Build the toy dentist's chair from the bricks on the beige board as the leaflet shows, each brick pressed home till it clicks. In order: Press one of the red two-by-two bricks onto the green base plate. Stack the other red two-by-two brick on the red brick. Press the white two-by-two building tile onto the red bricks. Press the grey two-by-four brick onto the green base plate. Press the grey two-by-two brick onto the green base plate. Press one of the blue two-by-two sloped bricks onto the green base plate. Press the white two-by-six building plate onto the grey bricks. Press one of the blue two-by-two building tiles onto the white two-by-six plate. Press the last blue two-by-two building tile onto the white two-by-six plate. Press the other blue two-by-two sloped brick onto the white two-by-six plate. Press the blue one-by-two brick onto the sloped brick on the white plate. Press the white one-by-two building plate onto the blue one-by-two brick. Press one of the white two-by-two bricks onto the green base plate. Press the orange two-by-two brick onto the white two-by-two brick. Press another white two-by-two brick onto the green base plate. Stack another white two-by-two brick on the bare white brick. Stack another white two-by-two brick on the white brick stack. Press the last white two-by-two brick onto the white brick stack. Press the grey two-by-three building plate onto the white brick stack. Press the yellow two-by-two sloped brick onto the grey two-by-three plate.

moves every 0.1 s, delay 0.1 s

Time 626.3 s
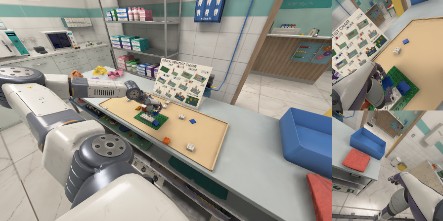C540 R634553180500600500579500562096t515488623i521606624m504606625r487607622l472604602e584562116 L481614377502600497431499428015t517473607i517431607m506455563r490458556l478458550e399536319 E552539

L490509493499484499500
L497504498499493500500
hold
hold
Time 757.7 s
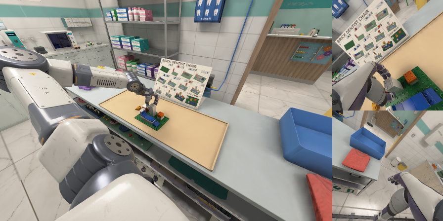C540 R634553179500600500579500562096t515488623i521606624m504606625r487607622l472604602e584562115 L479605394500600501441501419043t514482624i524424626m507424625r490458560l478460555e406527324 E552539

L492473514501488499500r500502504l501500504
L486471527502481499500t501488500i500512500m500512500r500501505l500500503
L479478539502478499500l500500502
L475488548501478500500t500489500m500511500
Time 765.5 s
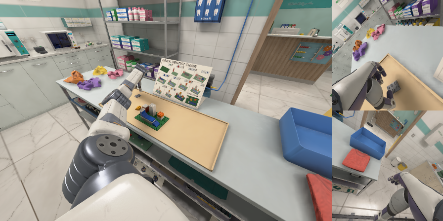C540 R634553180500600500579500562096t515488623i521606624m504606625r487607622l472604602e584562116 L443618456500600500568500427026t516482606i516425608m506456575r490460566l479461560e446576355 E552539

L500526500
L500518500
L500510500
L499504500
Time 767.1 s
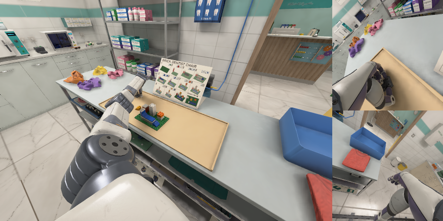C540 R634553180500600500579500562096t515488623i521606624m504606625r487607622l472604602e584562116 L443628456500600500569500427015t517475606i518432607m506456570r490460562l478460556e447579355 E552539

L501488499t501488496m500500497r500500497l501499498
L503474494t501486495i502513495m500500497l501499498
L505466489t501485494i502514494m500500497r500500497l500499498
L505473491
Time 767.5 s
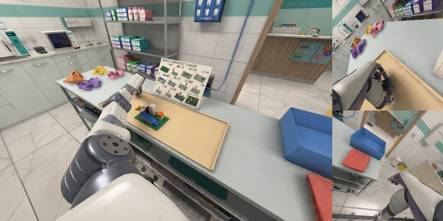C540 R634553179500600500579500562096t515488623i521606624m504606625r487607622l472604602e584562115 L445617453500600500569500427015t517475607i518433608m506456566r490460559l478459553e443577354 E552539

Lt501484493i502515493m500500497r500499498l500500498
hold
L501501500
Lm500499498r499499499l500499499
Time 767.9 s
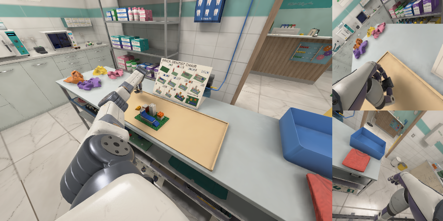C540 R634553179500600500579500562096t515488623i521606624m504606625r487607622l472604602e584562115 L445616452500600500569500427015t517475607i517433608m506456564r490459557l478459552e441576353 E552539

hold
hold
Lt501485494i503514494r500499499
L500499500500499500500
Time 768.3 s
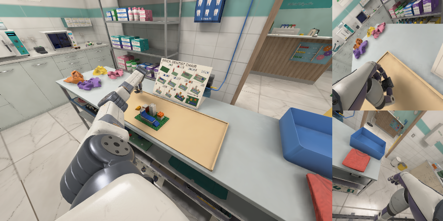C540 R634553179500600500579500562096t515488623i521606624m504606625r487607622l472604602e584562116 L445616452500600500569500427016t517475607i517433608m506455562r490458557l478458551e441576354 E552539

L503489495500498500500
L508478487501497499500e484491496
L515472473502496499500
L521474461502496499500t501486494i501513494
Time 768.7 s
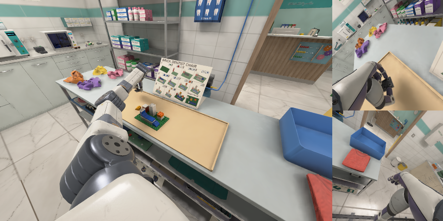C540 R634553179500600500579500562096t515488623i521606624m504606625r487607622l472604602e584562115 L448609447501600502572500430016t517475607i519433608m506455562r490457556l478458551e435573352 E552539

L527479452501496498500
L529485450500496498500
L530489449500496498500
L530492449500496498500
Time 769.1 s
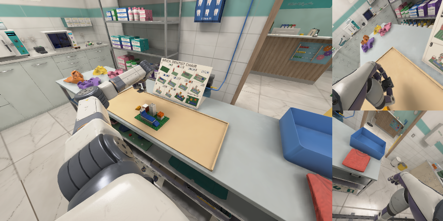C540 R634552179500600500579500562096t515488623i521606624m504606625r487607622l472604602e584562116 L459602429502600504575501434016t517475607i517433608m506455562r490457556l478458551e423562347 E552539

L531494448500496498500
L531496447500495498500t501487495i502512494
L530499448501495498500
L529502450501496498500
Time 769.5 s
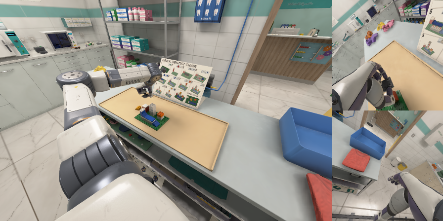C540 R634553180500600500579500562096t515488623i521606624m504606625r487607622l472604602e584562116 L471601408504600507579501439016t517475607i517433608m506455562r490457556l478458551e420548345 E552539

L524506459t501487494
L517507470
L510506484
L504502494
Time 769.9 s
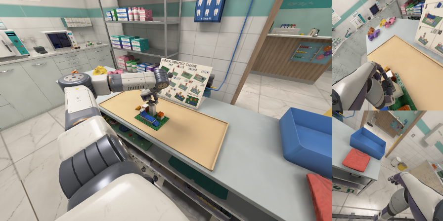C540 R634552179500600500579500562096t515488623i521606624m504606625r487607622l472604602e584562116 L479603395505600507580501440016t517475607i517433608m506455562r490457556l478458551e420552345 E552539

hold
hold
hold
L500504501503500498500
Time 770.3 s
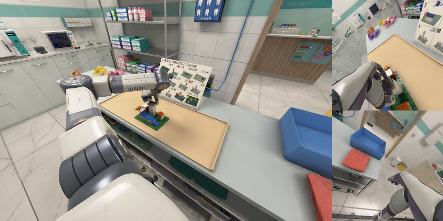C540 R634552179500600500579500562096t515488623i521606624m504606625r487607622l472604602e584562116 L479603395505600507580500440016t517475607i517433608m506455562r490457556l478458551e420553345 E552539

L499508501505501497500e497470495
L498507500e499473496
L498504499501500499500e500486498
L499503499500500499500e499491498
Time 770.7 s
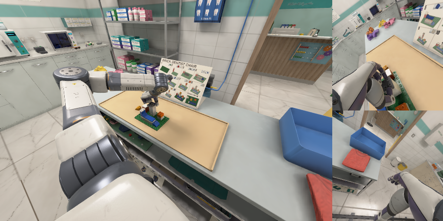C540 R634553180500600500579500562096t515488623i521606624m504606625r487607622l472604602e584562116 L479605395508599512580501440016t518475607i517433608m506455562r490457556l478458551e420544344 E552539

L499502499500501500500
L499502499500500500500t499486495i502513493
L500502499499498500500
L501502499499499500500i503514493
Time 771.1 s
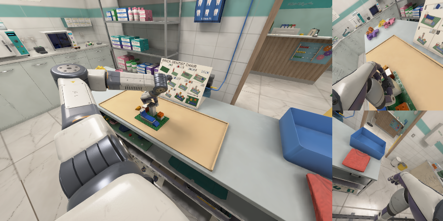C540 R634553179500600500579500562096t515488623i521606624m504606625r487607622l472604602e584562116 L479605395508599512580500440016t518475607i517433608m506455562r490457556l478458551e419543344 E552539

L502502500500502500500
L501502501500502500500
L500502502
hold
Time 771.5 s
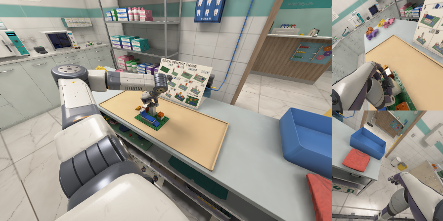C540 R634553180500600500579500562096t515488623i521606624m504606625r487607622l472604602e584562116 L479606395508599511580500440016t517475607i518433608m506455562r490457556l478458551e419544344 E552539

L499502501t501483493i503516491
L499505500t501479491i503520489
L499508500t501478490i503520488
L499510500
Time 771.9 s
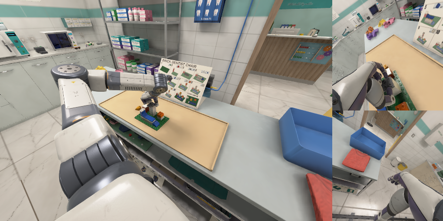C540 R634553180500600500579500562096t515488623i521606624m504606625r487607622l472604602e584562116 L479606395509599512580500440015t518475607i521433607m506455562r490457556l478458551e419543344 E552539

L499512500499500501500t501478490
L499510500i503520489
hold
Lt502479491
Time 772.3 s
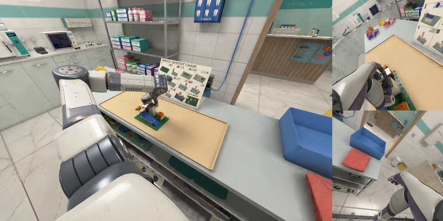C539 R634553180500600500579500562096t515488623i521606624m504606625r487607622l472604602e584562116 L479607395508599512580501440016t518475606i519433607m506455562r490457556l478458551e419544345 E552539

hold
hold
L499504501t501480493i502520490
L499500501
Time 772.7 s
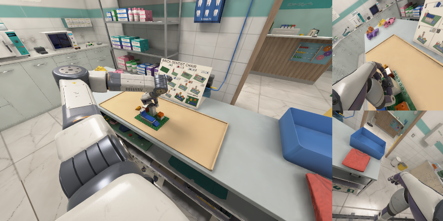C540 R634553180500600500579500562096t515488623i521606624m504606625r487607622l472604602e584562116 L479607395508599512580501440016t518475606i521433607m506455562r490457556l478458551e419544344 E552539

L501499503499499500500t500481493i500519490
L503500504500498501500i498518490
L502501502500497501500t501483493i500516491
L501501499500497500500i503516491
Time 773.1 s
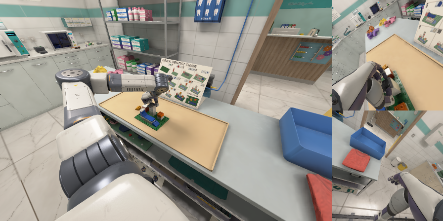C540 R634553179500600500579500562096t515488623i521606624m504606625r487607622l472604602e584562116 L479606395507599511581501442016t516475607i517433608m506455562r490457556l478458551e420549345 E552539

L500502499500500500500t503484494i503515492
L500502498500503500500t504485494i503514493e500484498
L499502498e500486498
L498502499500499500500t502486494e502495500
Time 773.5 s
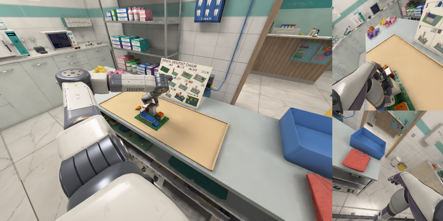C540 R634553180500600500579500562096t515488623i521606624m504606625r487607622l472604602e584562116 L479606395508599511581501441016t517475607i518433608m506455562r490457556l478458551e420546345 E552539

L498502501500497500500e501504501
Li501513493e501505501
L499502502499500500500
L500502502499502500500
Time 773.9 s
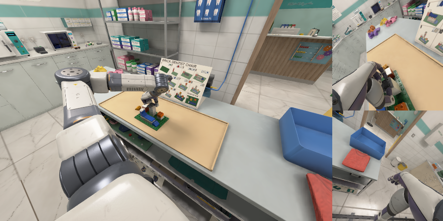C540 R634552180500600500579500562096t515488623i521606624m504606625r487607622l472604602e584562116 L479606395508599511582500442016t516475607i517433608m506455562r490457556l478458551e420546345 E552539

L501502502
L501502501500500501500t503485494i503515493
hold
L500503500500499500500t503482492i503517491
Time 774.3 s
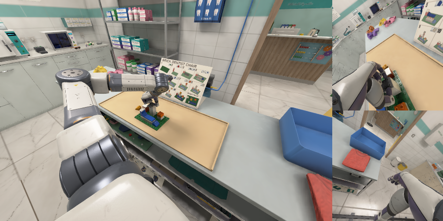C540 R634552180500600500579500562096t515488623i521606624m504606625r487607622l472604602e584562116 L479606395507599510581500441016t516475607i518433608m506455562r490457556l478458551e420548345 E552539

L499505499t503479491i503520489
L499508499t504478491
L499510500
L500512501500500500500i493520487
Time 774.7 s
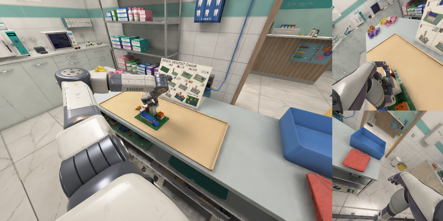C539 R634552180500600500579500562096t515488623i521606624m504606625r487607622l472604602e584562116 L479607395508599511582500442016t518475607i531434608m506455562r490457556l478458551e420546345 E552539

hold
hold
Lt505478491i503520490
hold
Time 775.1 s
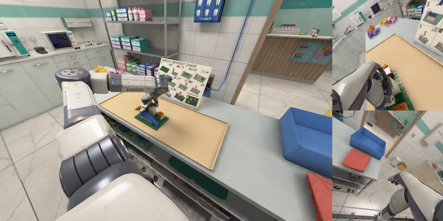C540 R634553180500600500579500562096t515488623i521606624m504606625r487607622l472604602e584562116 L479607396508599512581501442016t517475607i518433607m506455562r490457556l478458551e420546345 E552539

hold
L500505500t501489496i501511496
L500502500t499500500i499500500
L500501500t499502500i499498500
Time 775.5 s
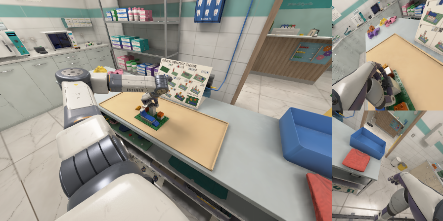C540 R634552180500600500579500562096t515488623i521606624m504606625r487607622l472604602e584562116 L479607395507599511581501442016t518475606i518433607m506455562r490457556l478458551e420546345 E552539

Lt499505501i499496500
L500500500t499506501i499494500m500501503r500501502l500501501
L500498500t499504500i499495501m500501507r500501504l501502505
L500494501m500501508l500501503e501495500
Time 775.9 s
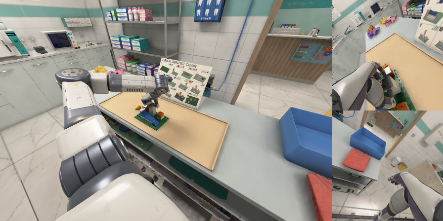C540 R634552179500600500579500562096t515488623i521606624m504606625r487607622l472604602e584562116 L479607395507599511582500442025t516481607i517426607m506457567r490458559l478460554e420547345 E552539

L499488501t500500499m500500506r500501506l501501505e499489498
L496479503m500500505l501501504e500479496
L493472504r500501505e498475493
L488473507r500500502l500500502
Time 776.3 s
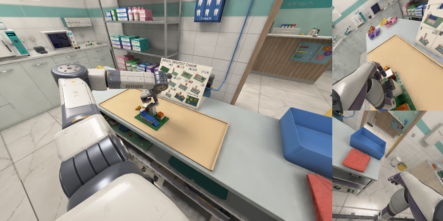C540 R634553179500600500579500562096t515488623i521606624m504606625r487607622l472604602e584562115 L477600396507599511582500442025t516481606i517426608m506457573r490459564l479461558e419540343 E552539

L486480508r500500502l500500501
L489490506
hold
hold
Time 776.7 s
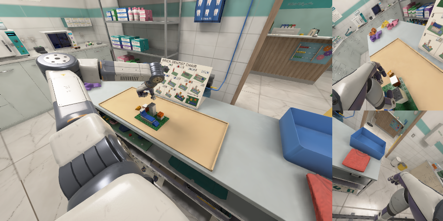C540 R634553179500600500579500562096t515488623i521606624m504606625r487607622l472604602e584562116 L473595398508599511582500442025t516481606i517426608m506457574r490459566l479461559e418534340 E552539

hold
hold
L500500500t500501504i500497506m500500505
Lt502509512i501487514m499498521
Lt501520517i502476516m499477542
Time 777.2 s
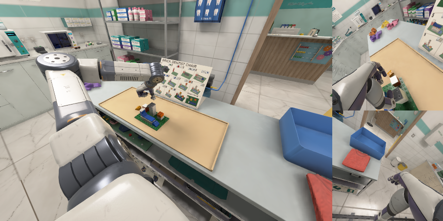C540 R634553179500600500579500562096t515488623i521606624m504606625r487607622l472604602e584562116 L473595398507599511582500442030t517484612i516420616m506457582r490459566l479461559e418534340 E552539

Lt498527512i504475509m500445544
Lt500520505i506487503m501447527
Lt498511499i505494499m501463507
Lt499504499m501483500
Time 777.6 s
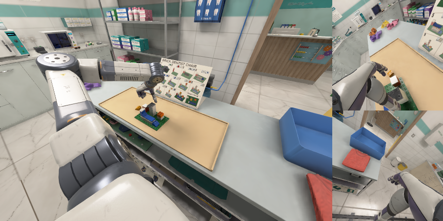C540 R634553179500600500579500562096t515488623i521606624m504606625r487607622l472604602e584562116 L473595398507599511582500442096t517510624i523396625m506401626r490459566l479461559e418534340 E552539

hold
hold
L495500504498510502500t500495501i500508501m500505499
L490501507497521503500t500489501i500515501m500512499
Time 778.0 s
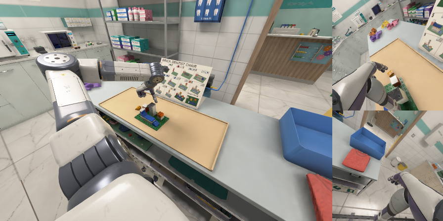C540 R634553179500600500579500562096t515488623i521606624m504606625r487607622l472604602e584562115 L472595399506599509576501435096t515509624i523400625m506397625r490459566l479461559e417533339 E552539

L484501511496526504500t500485501i500514501
L480502512496527504500t500487500i500512500m500512500
L479503513496527505500t499488500i500512500m500513500
L479505513497527505500t499487500i500511500m500512500
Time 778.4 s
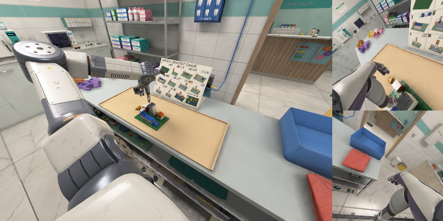C540 R634553179500600500579500562096t515488623i521606624m504606625r487607622l472604602e584562116 L465596403502600501548500412061t515492624i523417626m506414625r490459566l479461559e413524332 E552539

L480507513498527505500t500489500i500505500m500512500
L480508512498527505500t500496500i500505500m500505500
L481510511499527506500t500498500m500505500
L483514510500527506500t500498500m500501500
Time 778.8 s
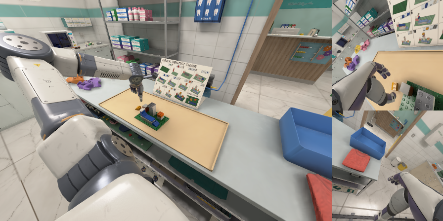C540 R634553179500600500579500562096t515488623i521606624m504606625r487607622l472604602e584562116 L458599408496600499517500401047t515485624i523423626m506422625r490459566l479461559e411521327 E552539

L488519508500527506500t501488498i500506499m500506499r500500498l500500499
L493521505500527506500t500497500i500502500m500502500r500500499l500501500
L497519502501526506500t500502500i500499500m500500501r500501500l500500501
L499516500501525505500m500498501r500500501
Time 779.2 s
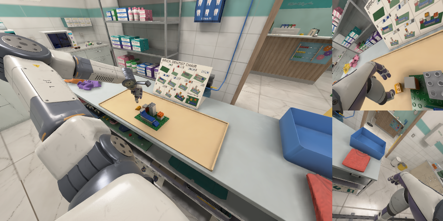C540 R634553179500600500579500562096t515488623i521606624m504606625r487607622l472604602e584562115 L454607410487599502480500402039t515480624i523426625m506425625r490460565l478461559e410521326 E552539

L500508499501516503500
L501503499
L501500500501501501500
hold
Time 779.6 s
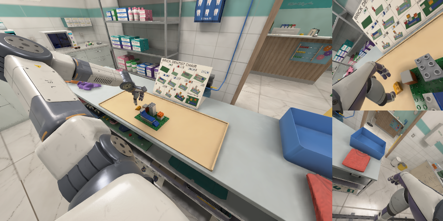C540 R634553179500600500579500562096t515488623i521606624m504606625r487607622l472604602e584562116 L454609410485599506466500406044t515483624i523424625m506424626r490460566l478461560e410522326 E552539

L500500500500500500500
hold
hold
hold
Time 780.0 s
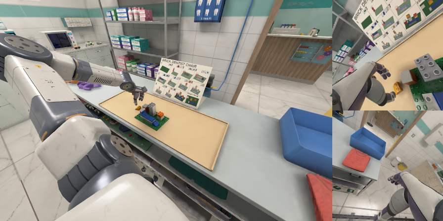C540 R634553179500600500579500562096t515488623i521606624m504606625r487607622l472604602e584562115 L454609410485599506466500406044t515483624i523424625m506424626r490460566l478461560e410522326 E552539

L499513500
L498526499500499500500
L497532499
L497525501
L498517501
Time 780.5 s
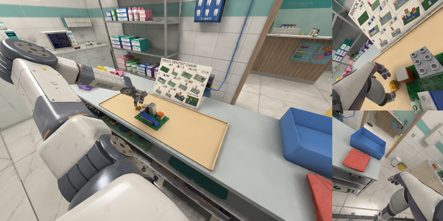C540 R634553179500600500579500562096t515488623i521606624m504606625r487607622l472604602e584562115 L453618410485599505467500406044t515483624i523424625m506424626r490460566l478461560e410526329 E552539

L498510501
hold
hold
L500500500
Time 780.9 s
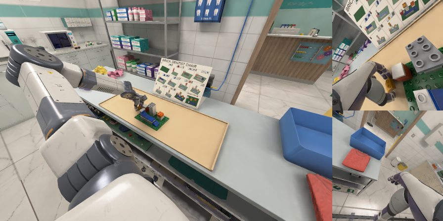C540 R634553179500600500579500562096t515488623i521606624m504606625r487607622l472604602e584562116 L452622410485599505467500406044t515483624i523424625m506424626r490460566l478461560e410528330 E552539

Lt500488500i500512500m500513500
hold
Lt500488500i500511500m500508499
Lt501495499i500503499m500504498
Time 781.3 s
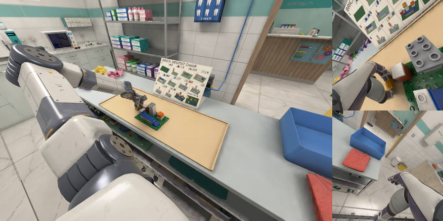C540 R634553179500600500579500562096t515488623i521606624m504606625r487607622l472604602e584562116 L452622410485599505467500406028t515476625i524433626m506433626r490460566l478461560e410528330 E552539

Lt502480494i499509497m499510496r500500498l501500498
Lt504467487i498516494m499516493r500500497
L500497500t504464485i497518494m499518492r500500497l501500497
L501492500t504463484i497520493m499520491r500500497
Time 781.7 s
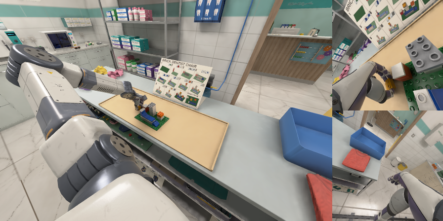C540 R634553179500600500579500562096t515488623i521606624m504606625r487607622l472604602e584562115 L452622410485599505467500406025t515474624i524433625m506433625r490460563l479461558e410528330 E552539

L503480498t504464485r500500497l501500497
L508468494r500500497
L509468492t503466486i498519494m500518492r500500497l500500498
L506482495t503468487i498518494m500517493r500499497l500500498
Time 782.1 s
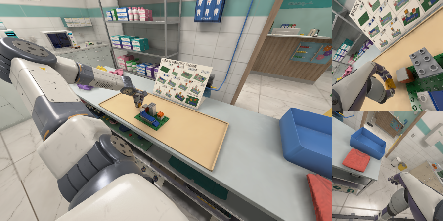C540 R634553179500600500579500562096t515488623i521606624m504606625r487607622l472604602e584562116 L455611408485599506467500406025t515474624i523433625m506434625r490460560l479461555e410522326 E552539

Lt503469488i498517494m500516493l500500498
L500501501t502470489i498516495m500516494r500499498l500499498
Lt502471490m500515494
Lt502472490m499515494r499499498l500499499
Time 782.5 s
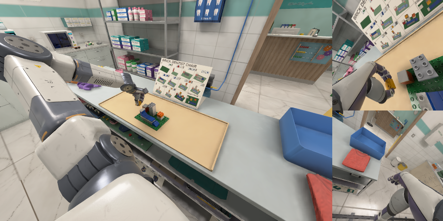C540 R634553179500600500579500562096t515488623i521606624m504606625r487607622l472604602e584562115 L455610408485599505467500406026t515474624i523433625m507433626r490459557l479460552e410521326 E552539

Li498515495l500499499
L500499499t502473490r500499499
L500499500
Lt503472490r500499500
Lt503469489i499516495m500516494
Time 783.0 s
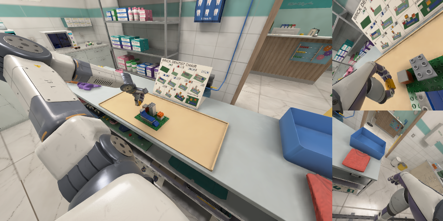C540 R634553179500600500579500562096t515488623i521606624m504606625r487607622l472604602e584562115 L455610408485599505467500406026t515474624i523434625m506434626r490458556l478459551e409521326 E552539

hold
hold
L501492500500488500500
L502483499500477500500
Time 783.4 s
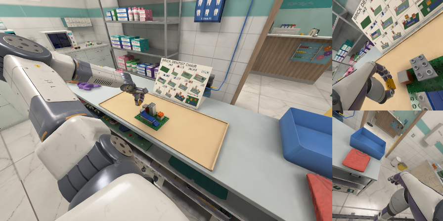C540 R634553179500600500579500562096t515488623i521606624m504606625r487607622l472604602e584562116 L455610408485599505467500405026t515474624i525434625m508434626r490457556l478459551e410521326 E552539

L507474496500470500500t503470489i497515495
L512472493500470500500
L518474489500470500500t504471490m498515494
L522480486500470500500e513506518
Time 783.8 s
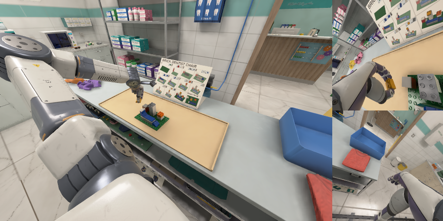C540 R634553180500600500579500562096t515488623i521606624m504606625r487607622l472604602e584562116 L459599405485599499512500401026t515474624i524434625m507434626r490457556l478459551e411522328 E552539

L526486483500469500500
L527492483500470500500
L527497483499473500500
L525501484499475500500e518534528
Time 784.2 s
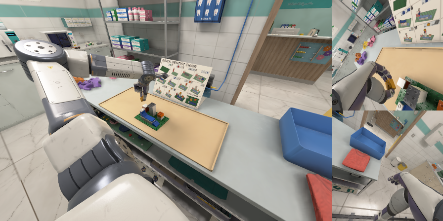C540 R634553179500600500579500562096t515488623i521606624m504606625r487607622l472604602e584562116 L468595399487599494546501411026t515474624i524434625m506434626r490457556l478459551e418530338 E552539

L520504485499475500500e522522524
L514505489500475500500e526497517
L511505492500477500500e528478511
L507502495500486500500e520479505
